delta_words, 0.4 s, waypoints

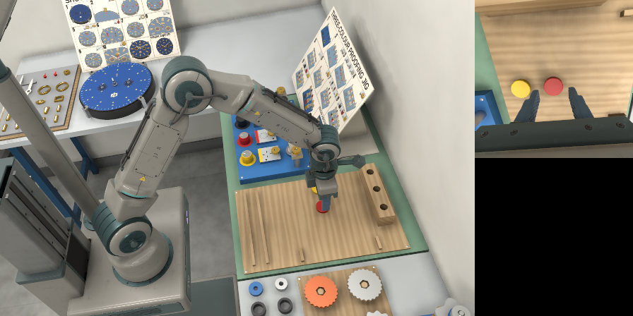R 94 987 679, 0 100 0, 10 0 -100, 47. Base. Camera 1037, -11 75 65, 99 14 0

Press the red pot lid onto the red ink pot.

R left 1 down 10 tipaway 0 B500500500
